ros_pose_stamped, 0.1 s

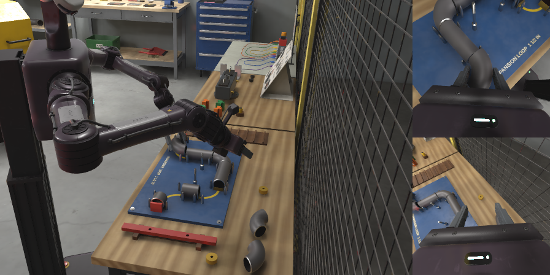R 556 -333 238, 66 38 -64, 50 -87 0, 63. L 460 96 44, 16 -59 -79, -97 -26 0, 52. Base. Camera 132 -1311 818, 27 85 -45, 96 -29 2
right_pose: {position: {x: 0.5562, y: -0.3331, z: 0.2378}, orientation: {x: -0.876, y: -0.235, z: -0.408, w: 0.110}}
right_gripper: {position: 0.0631}
left_pose: {position: {x: 0.4595, y: 0.0959, z: 0.0435}, orientation: {x: 0.750, y: -0.577, z: 0.256, w: 0.198}}
left_gripper: {position: 0.0520}
base: {forward: 0.0000, left: 0.0000, turn_left: 0.000}

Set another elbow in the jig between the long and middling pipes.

right_pose: {position: {x: 0.5562, y: -0.3332, z: 0.2378}, orientation: {x: -0.876, y: -0.235, z: -0.408, w: 0.110}}
left_pose: {position: {x: 0.4604, y: 0.0963, z: 0.0359}, orientation: {x: 0.750, y: -0.576, z: 0.257, w: 0.198}}
left_gripper: {position: 0.0421}
